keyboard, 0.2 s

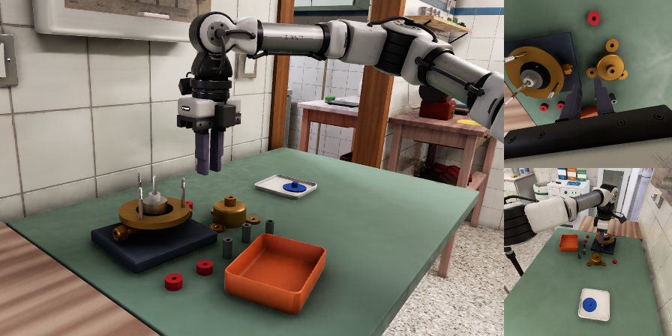R -65 203 676, 0 100 -1, 62 1 78, 21. Base. Camera 1183, 2 29 96, 100 -5 0

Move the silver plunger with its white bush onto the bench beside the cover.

> a29 r16 s24 e2
